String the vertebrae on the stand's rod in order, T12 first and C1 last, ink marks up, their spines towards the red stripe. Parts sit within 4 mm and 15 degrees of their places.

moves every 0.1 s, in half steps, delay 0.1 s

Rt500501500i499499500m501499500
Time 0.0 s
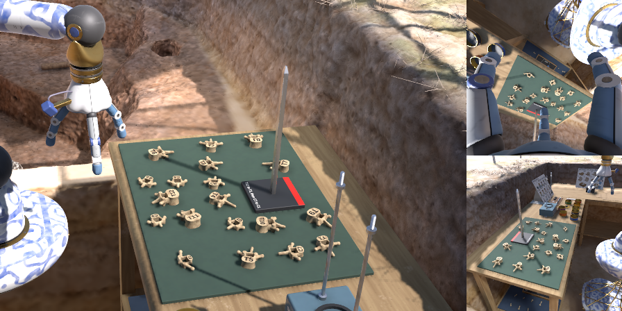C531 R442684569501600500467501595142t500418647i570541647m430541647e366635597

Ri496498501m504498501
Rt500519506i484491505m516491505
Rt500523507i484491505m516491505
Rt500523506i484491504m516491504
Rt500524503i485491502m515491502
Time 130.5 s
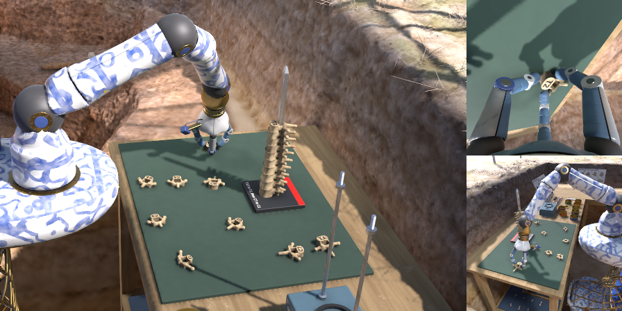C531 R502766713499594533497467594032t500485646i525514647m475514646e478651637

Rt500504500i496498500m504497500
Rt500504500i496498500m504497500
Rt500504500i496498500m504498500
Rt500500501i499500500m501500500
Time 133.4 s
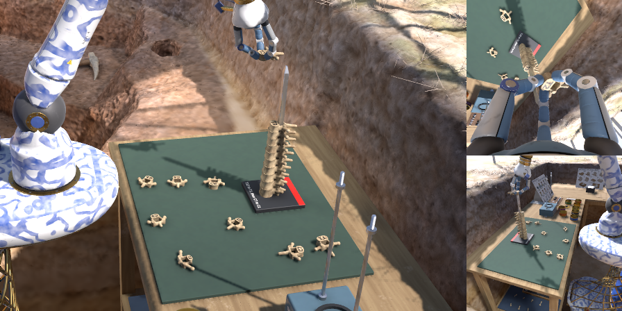C531 R530670670530595512589468532021t500490645i520511646m480511646e442612620

R531474454498510499500e516508487
R529494457498504499500
R523504465
R516506477
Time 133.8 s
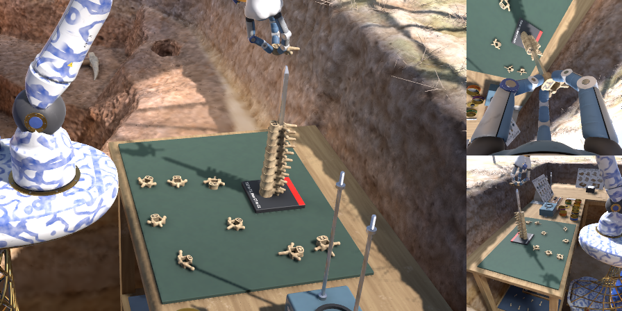C531 R537665660531595510591468525021t500490645i520511646m480511646e445614617

R508504488
R503502495
hold
hold
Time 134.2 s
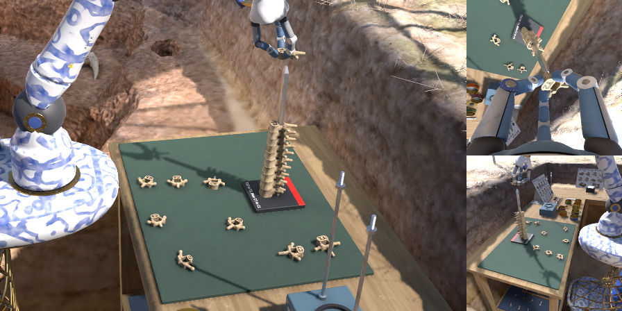C531 R539666658531595510591468525021t500490645i520511646m480511646e446614617

hold
R499514502500502500500
R497530501500504500500
R497538501
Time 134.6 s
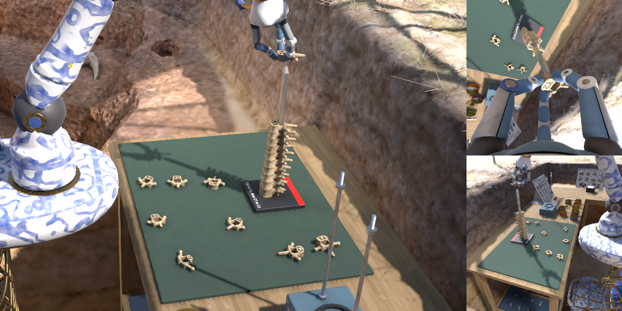C531 R539670658531595509592468524021t500490645i520511646m480511646e445614617

R500540500
R500544500
R500552500
R500572500i485493493m515494493
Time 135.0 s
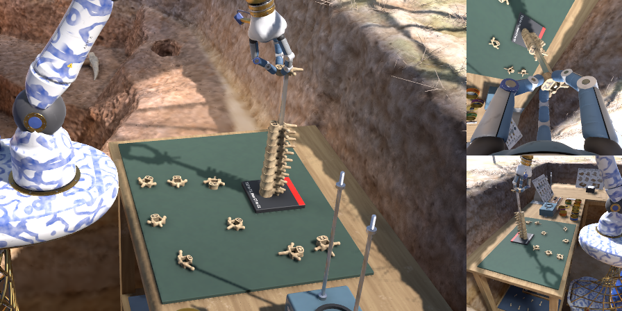C531 R539678658531595509592468524021t500490645i520511646m480511646e446614617

R500590500
R498594499
R498588499
R500574500
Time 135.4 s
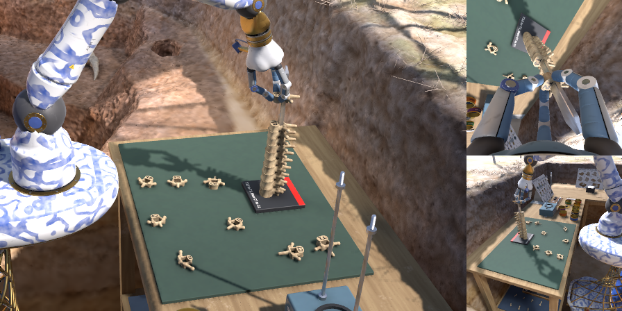C531 R538700658531595509592468524021t500491645i520511646m480511646e449616617

R500560500
R498542499
R497528501
hold
